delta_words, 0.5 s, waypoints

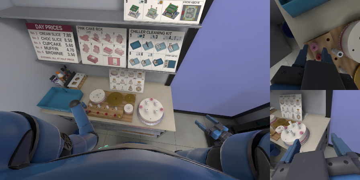R 483 649 197, -36 41 84, 92 0 40, 94. L -519 845 364, -25 94 23, 68 0 73, 43. Base. Camera 940, 0 82 58, 100 0 0

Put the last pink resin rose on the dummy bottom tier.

R right 0 L left 1 down 48 away 1 tipaway 0 B500500500
